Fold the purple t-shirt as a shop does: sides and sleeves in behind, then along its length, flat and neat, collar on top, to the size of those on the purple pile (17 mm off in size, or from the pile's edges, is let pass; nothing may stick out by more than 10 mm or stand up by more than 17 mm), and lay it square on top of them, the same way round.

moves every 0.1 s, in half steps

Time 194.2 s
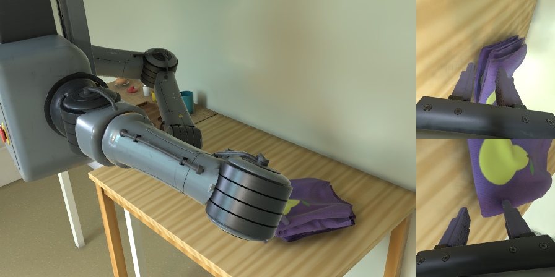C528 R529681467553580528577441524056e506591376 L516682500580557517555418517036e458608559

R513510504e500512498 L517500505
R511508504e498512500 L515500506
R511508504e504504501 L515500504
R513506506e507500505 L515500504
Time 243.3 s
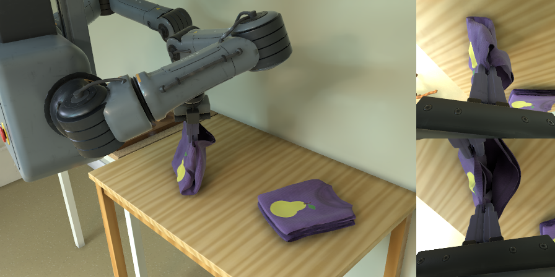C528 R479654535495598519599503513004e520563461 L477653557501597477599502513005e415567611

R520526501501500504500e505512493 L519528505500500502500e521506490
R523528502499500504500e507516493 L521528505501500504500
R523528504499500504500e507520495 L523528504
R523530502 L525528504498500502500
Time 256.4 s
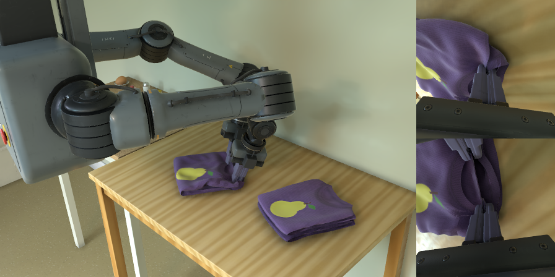C528 R509691539467593517594531513004e523591461 L505691561473593474594531512004e455592572

R496482499 L494484499
R496478501 L496478501
R496478501 L496476501
R496478499 L496478501
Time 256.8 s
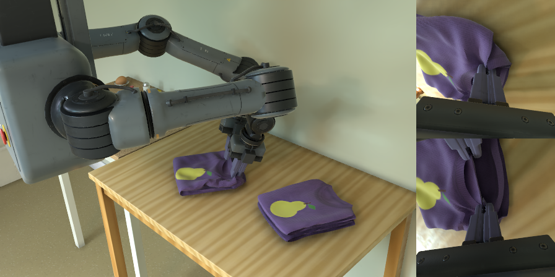C528 R508687539467593517594531513004e524588460 L504686561473593474594531512004e454589575

R498482498 L496482499
R500486500 L498486498
R498492500 L500492500
hold
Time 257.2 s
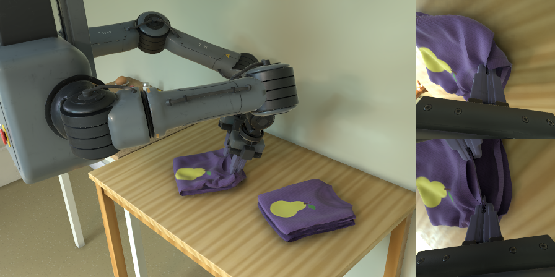C528 R507684539467593516594531513004e524587459 L504684561473593474594531512004e453587577

R500500500
hold
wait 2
R496492499498502500500 L500494500500502500500
R494484499 L500486500
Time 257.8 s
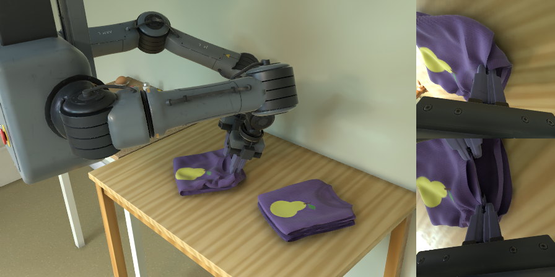C528 R507683539467593516594531512004e524586459 L504683561473593474594531512004e454586576

R494480499 L498480500500502498500
R494480499500500498500 L494478501
R492476499 L492474499500500498500
R491472497500500498500 L492472499500500498500
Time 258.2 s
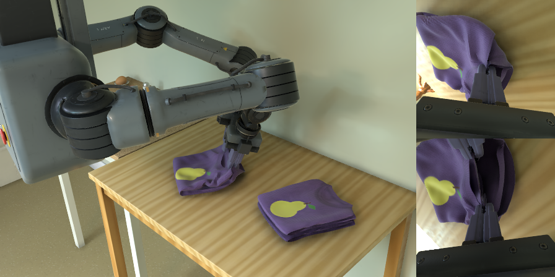C528 R506679538468593516595530511004e524583458 L503678561474593474595530511004e451583580

R489468498500500498500 L489470498499500496500
R487468498501500496500 L487468498501500496500
R486466498501500496500 L486466498501500496500
R487464496499500496500 L486464498499500496500
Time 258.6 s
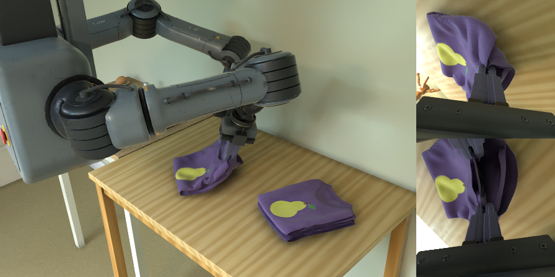C528 R503671538471594517596527512004e525579456 L500671561477594475596527511004e447577586

R486462498499500494500 L484464499499500494500
R482462499501498494500 L482462499501500494500
R477464496501498494500 L479462497501498494500
R477462496501500492500 L477462496501498494500
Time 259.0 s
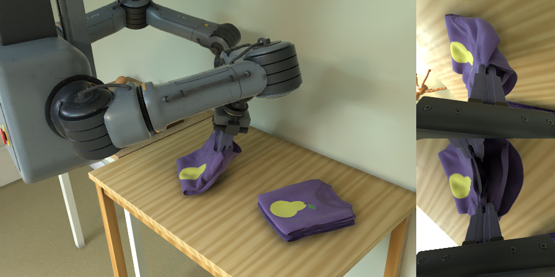C528 R499663537475595517597523512004e524574455 L496663560482595475597522512004e440572594

R475462496501500492500 L473462497501500492500
R475462496501498492500 L471462497501500492500
R473464495501498492500 L471462497501500492500e458476529
R473462495500500490500 L473464497501500492500e460474525
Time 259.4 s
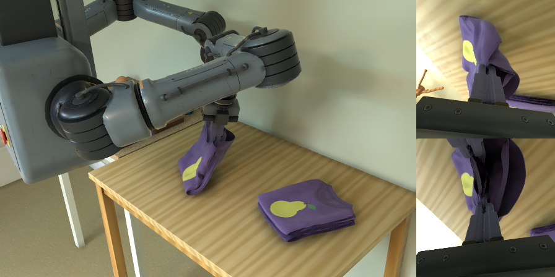C528 R494655536482597518598516513004e523568454 L490655560488596476598515512004e431567601

R475462496500500490500 L475464496501500492500
R475464496501500492500 L475464496501500492500
R477466496501500494500e488468502 L477464498501500492500e464474516
R479466497501500494500e489468504 L479466497501500494500e465464508
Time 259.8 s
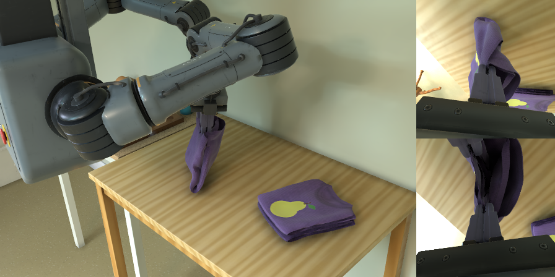C528 R488647535488598519599510513004e521562455 L485647559495597476599509513004e422562606

R481466497501500494500 L481468497501500494500e469470507
R481468497501500494500 L481468497499500494500e471482509
R483470497499500494500 L484470499499500496500
R486474498499500494500 L486474498501500496500
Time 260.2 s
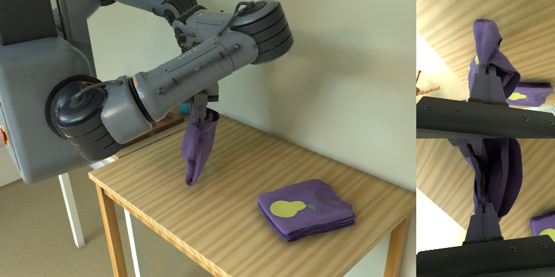C528 R484640535493598519599505513004e519556456 L481640559499597477599504513004e416557607

R487476498501498494500 L486476498501500496500
R489480498 L487478498501500496500
R489482498499500496500 L490480500499500496500
R492484499 L492484499499500496500
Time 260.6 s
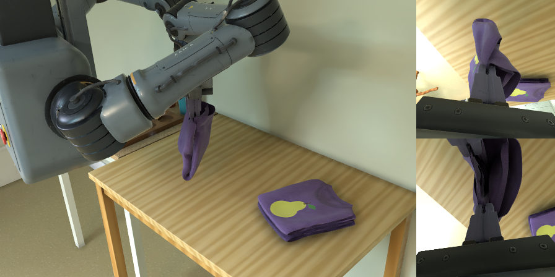C528 R481635534496598519599501513004e517553456 L478635558502597477599501513004e411556609

hold
hold
R500500498
R500498500502500500500
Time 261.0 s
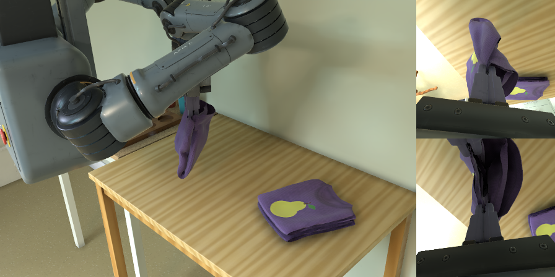C528 R481634534497598519599501513004e517552457 L477634558503597477599500513004e410555609

R500498500
R500500500
hold
hold
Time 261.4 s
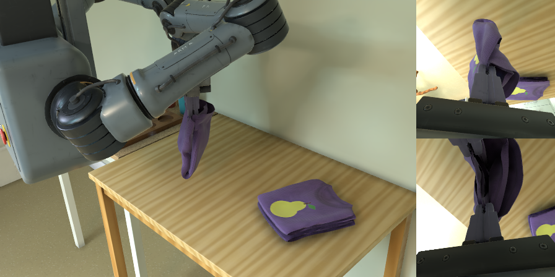C528 R481634534497598520599501513004e517552456 L477634558503597477599500513004e410555609

hold
hold
hold
hold
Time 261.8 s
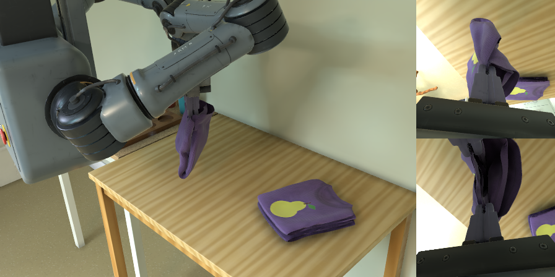C528 R481634534497598520599501513004e517552456 L477634558503597477599500513004e410555609

hold
hold
hold
R500476498500500498500 L500474498
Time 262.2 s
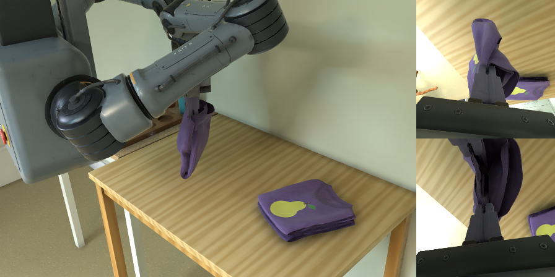C528 R481634534497598520599501513004e517552456 L477634558503597477599500513004e410555609

R496450499 L500446498502500500500e492466487
R486424498e473444486 L487422498e474440480
R481426497e465434484 L481424497e469444483
R519510503e495490495 L519510503e514494489
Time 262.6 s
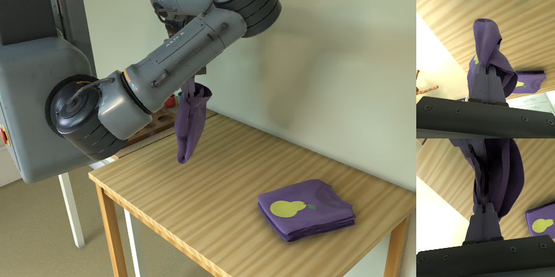C528 R478620534498598520599500513004e512542453 L475619558503598478599499513004e405545606

R552586507e525544506 L552586507e556536494
R504514499e504508501 L504516499e505508503
R444420491 L446420491e442468506
R484484501 L484482501e486492502
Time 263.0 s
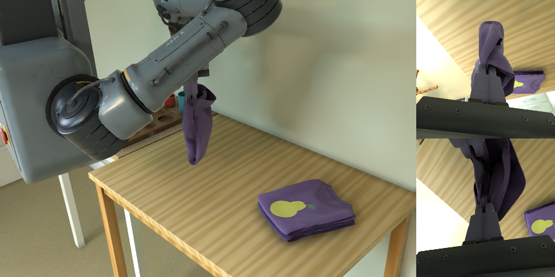C528 R478620534497598520599500513004e511541453 L475620557504598478599499513004e405545606

R552584507 L550582508e556536494
R518520499 L518522499e516510499
R450422490 L450422492e446468505
R484484501 L484482503e486492502
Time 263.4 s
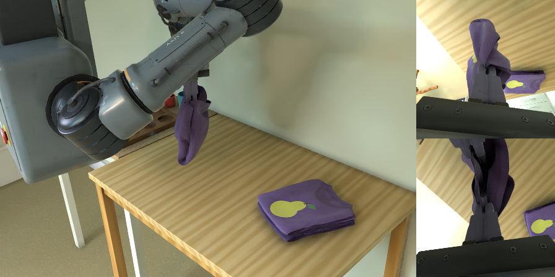C528 R478620534497598520599500513004e512541453 L475620557504598478599499513004e405545606

R552584507 L552584509e556536494
R522524500 L522526498e520512497
R456430491 L454428492e450470504
R471488499 L470484501e477494508
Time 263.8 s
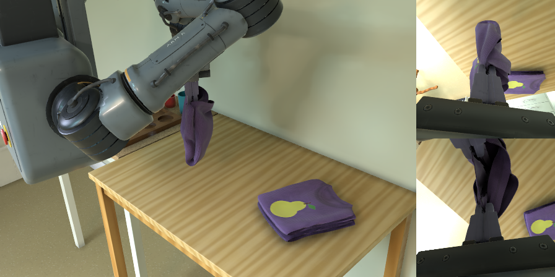C528 R479621534497598520599500513004e512542453 L476621557504598478599499513004e406546606

R527592503 L527588505e539540505
R531588501 L531588501e538540506
R500534498 L498532498
R487508498 L486506500
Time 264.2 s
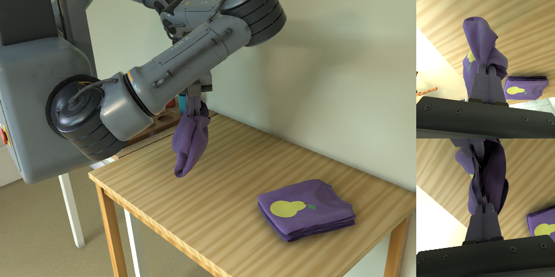C528 R481633534497598520599500513004e515548456 L478633558503598478599500513004e411552607

L494502501
hold
hold
L500500500
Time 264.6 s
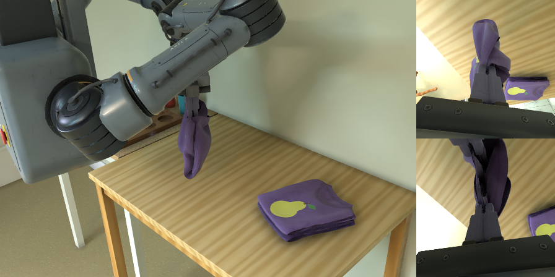C528 R481634534497598520599500513004e515548456 L477634558503598478599500513004e410552608

hold
hold
hold
hold
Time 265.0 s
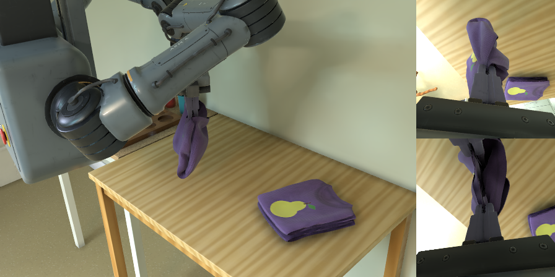C528 R481634534497598520599500513004e515548456 L477634558503598478599500513004e410552608

hold
hold
hold
hold
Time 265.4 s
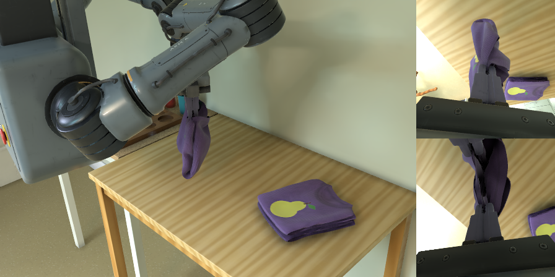C528 R481634534497598520599500513004e515548456 L477634558503598478599500513004e410552608

hold
hold
hold
hold
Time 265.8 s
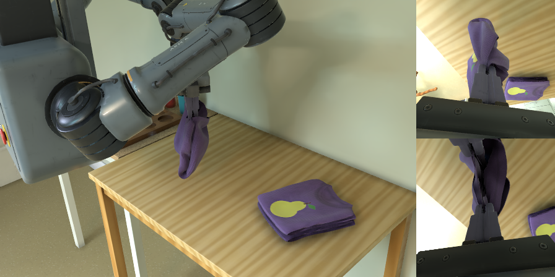C528 R481634534497598520599500513004e515548456 L477634558503598478599500513004e410552608

hold
hold
hold
hold
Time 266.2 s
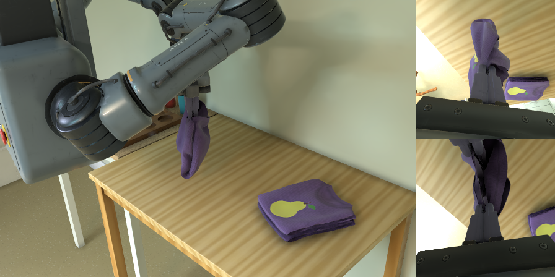C528 R481634534497598520599500513004e515548456 L477634558503598478599500513004e410552608

hold
hold
hold
hold
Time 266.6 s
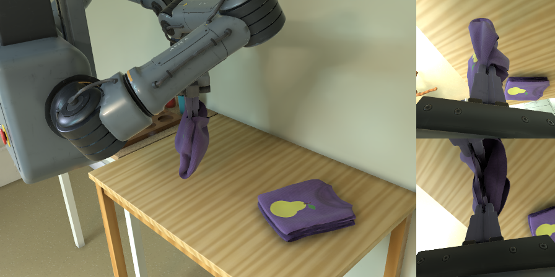C528 R481634534497598520599500513004e515548456 L477634558503598478599500513004e410552608

hold
hold
hold
R511500504500506500500 L515500504500504500500
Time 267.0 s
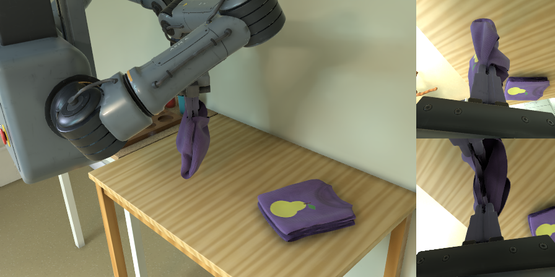C528 R481634534497598520599500513004e515548456 L477634558503598478599500513004e410552608

R521500506500510500500 L530500509500508500500
R528500509500512500500 L536502510500512500500
R528502509500512500500 L536502510500512500500
R526504510500512498500 L535502512500512500500
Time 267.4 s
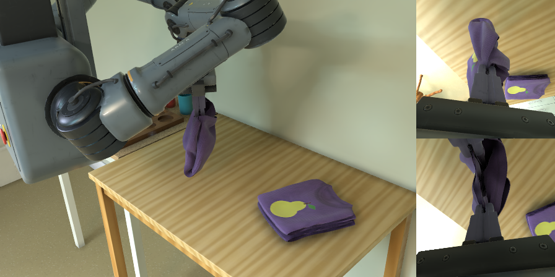C528 R486634536499598520600500505004e515549456 L485634560501597478600500505004e416552605

R524504512500512498500 L535504514500512498500
R520504513500512500500 L533506515500512498500
R518506511500512500500 L531506513500512500500
R516506511502514500500 L526506512500514500500
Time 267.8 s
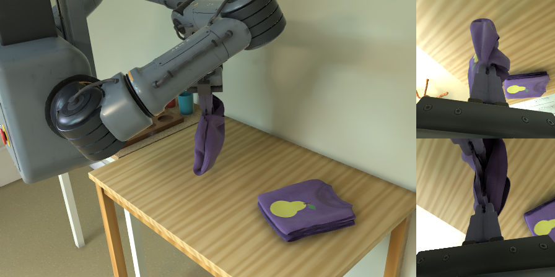C528 R491635539501598519600500496004e516550458 L492635563499597477600500496004e422552601

R512508512502514500500 L522508510502514500500
R508510509500514500500 L518510509502512500500
R503512506500514500500 L514512508500512500500
R495518507500514500500 L509516507500516500500
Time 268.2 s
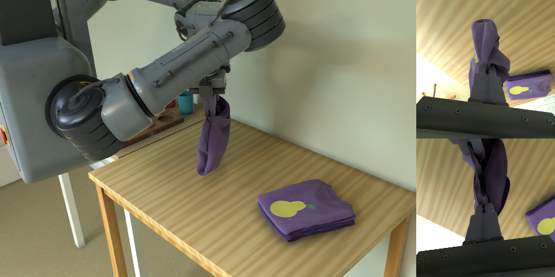C528 R493637541503598520599500485004e516552459 L496637565497597478599500486004e426552598

R490524510500514500500 L503524508500516500500e511500492
R486528515500514500500 L496528513500514500500
R481528518500512500500 L491526516500510498500
R474520517 L480520516500506498500
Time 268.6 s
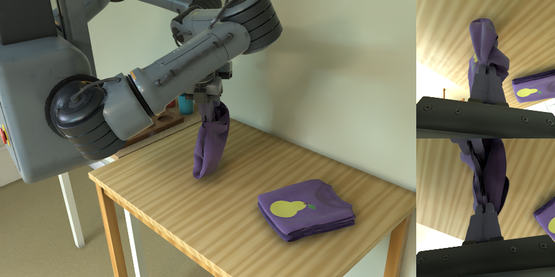C528 R489643544505598519597500475004e515555465 L496643567495597478597500476004e428553597

R466512516 L468514516
R454508514 L454510516
R443508512 L444508514
R441510512 L441508512
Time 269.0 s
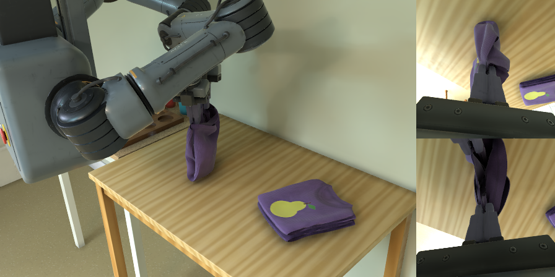C528 R480645547505598519597500475004e512556472 L486646570495597478597499475004e420554604

R445512511 L445510511
R449516513e477502534 L447516513
R451522512 L452522514
R453526510 L453526512e467508518
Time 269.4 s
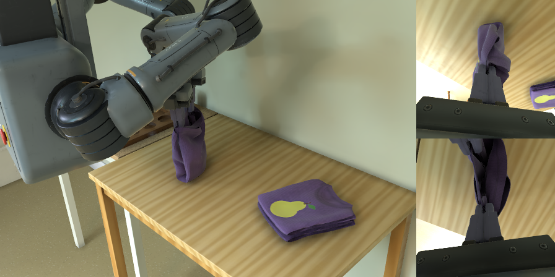C528 R468649549505598519597500475004e507557481 L474649573495597478597499475004e410556610

R453528512500500502500 L453528512
R455532512 L455532512
R457532511 L457534511
R459534509 L459536511
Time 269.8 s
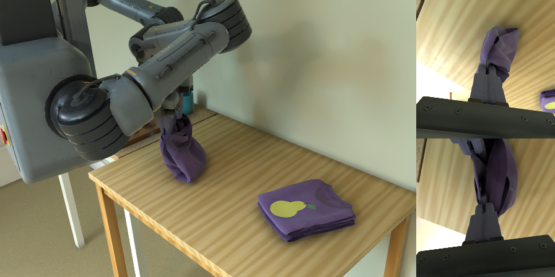C528 R458656552504598519597501475004e502562488 L465656576495597478597500475004e403559614

R461538509 L461536511
R465540510 L463538510e473538519
R465540510 L465540510e473542519
R467538508 L467540508
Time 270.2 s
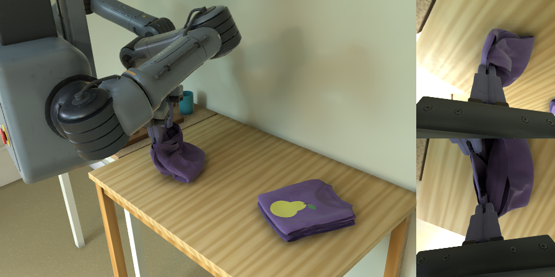C528 R450665554504598519597501475004e497567496 L456664578495597478597500475004e396567618

R469538507 L469538507e478530512
R471538507 L471538507e478536512
R473536507 L473536509e479532510
R475534506 L475536506
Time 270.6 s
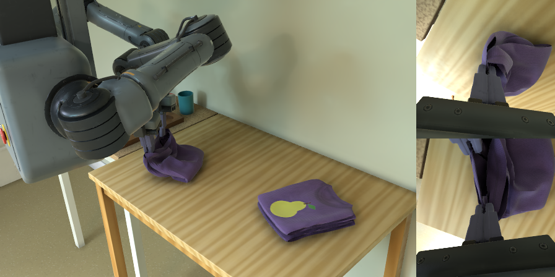C528 R444673556504598519597501475004e492573501 L450673580495597478597500475004e392573620

R475534506500500502500 L477534506
R479534506e486536515 L477532506
R479530506e495548509 L479530506
R481526505e495552507 L483526505e485522505
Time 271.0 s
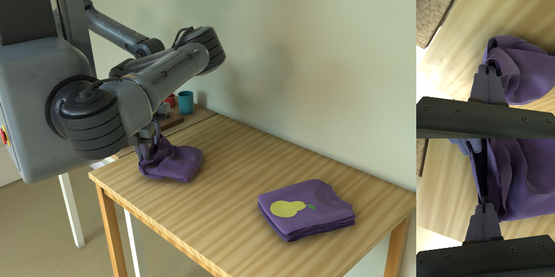C528 R439680557503598519597502475004e490581504 L445680581495597478597500475004e388578621

R482522503e495548507 L483522505e484526503
R484520503e493534505 L485520505e486522502
R487518504 L487518504
R489518504 L489516504
